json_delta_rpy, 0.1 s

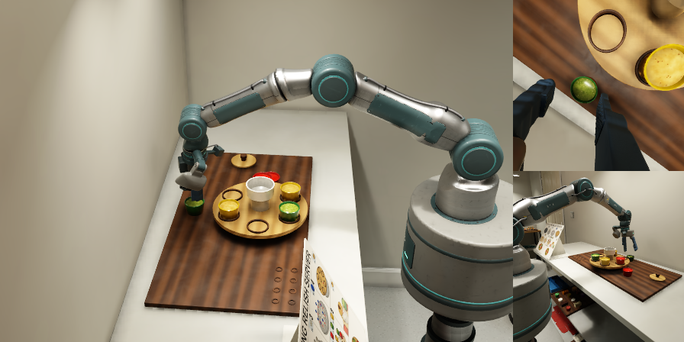R 765 -10 956, 4 -11 -99, -35 93 -12, 67. Base. Camera 414 1546 2026, 10 -84 -53, -99 -11 0

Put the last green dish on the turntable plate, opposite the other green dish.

{"arm": {"position": {"x": 0.1, "y": 0.4, "z": -3.2}}}
